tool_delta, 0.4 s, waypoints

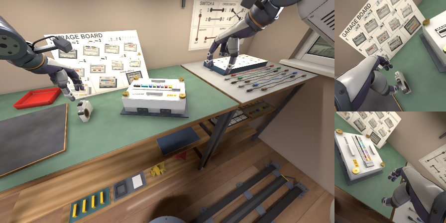R 187 144 414, 0 100 0, -50 0 87, 61, tips 15 9 124, 24 84 126, 7 85 125, -10 40 66, -21 39 59. L -347 223 365, 0 100 0, 23 0 -97, 56, tips 15 -11 124, 24 -82 125, 6 -83 125, -10 -40 66, -21 -39 59. Base. Head -2 41. Camera 337, 0 66 75, 100 0 0

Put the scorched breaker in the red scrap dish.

R500500500500500500501t500500500i500500500m500500500r500500500l500500500 L500505550500500499499t500501500m500500500l500500500 B500500500
